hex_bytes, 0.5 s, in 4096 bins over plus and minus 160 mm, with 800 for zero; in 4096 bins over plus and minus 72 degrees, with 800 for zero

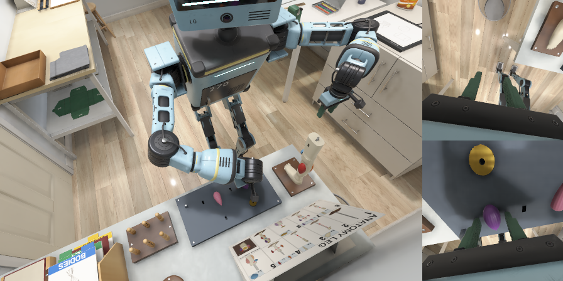R 46 891 393, -10 96 24, -92 0 -40, 49. L 397 729 614, -4 99 9, -92 0 -40, 45. Base. Camera 907, -9 82 57, 99 11 0

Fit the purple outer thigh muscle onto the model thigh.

7EE8027CD7FE7FB7FFFFF800800800800800800979800800800
